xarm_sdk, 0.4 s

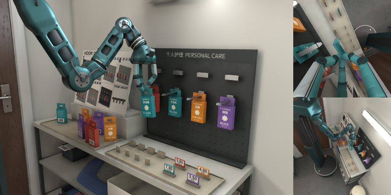R 464 71 263, -1 -17 -99, -93 37 -6, 0, tips 0 -8 151, 9 5 153, -6 4 152. Base. Camera 265 -838 427, 22 95 -21, 97 -23 0
arm.set_servo_cartesian([464.2, 71.3, 263.5, -176.7, -9.4, -112.0])
arm.set_gripper_position(2)
arm.move_thumb(0.0, -7.6, 151.5)
arm.move_index(9.2, 5.3, 153.2)
arm.move_middle(-6.2, 3.6, 151.7)
base.move(0.0, 0.0, 0.0)

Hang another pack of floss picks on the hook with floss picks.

arm.set_servo_cartesian([511.7, 46.5, 255.4, -181.4, -2.9, -115.0])
arm.set_gripper_position(0)
arm.move_thumb(0.0, -1.0, 148.2)
arm.move_index(-4.2, -2.1, 145.6)
arm.move_middle(4.5, -2.2, 145.1)
